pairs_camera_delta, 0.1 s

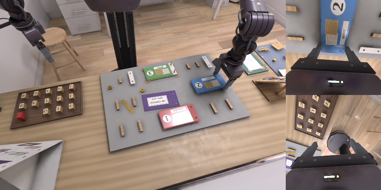R -413 -182 657, 2 54 84, -67 -62 41, 110. L 368 -72 741, 2 54 84, -24 -81 53, 81. Base. Camera 629, -2 -54 -84

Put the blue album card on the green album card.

R: position x=+0 y=+0 z=+0 rotation rx=+0.0 ry=+0.1 rz=+0.0 | L: position x=-5 y=-11 z=-13 rotation rx=-0.1 ry=+0.0 rz=+0.0 grip=-5 | base forward=+0 left=+0 turn_left=+0.0
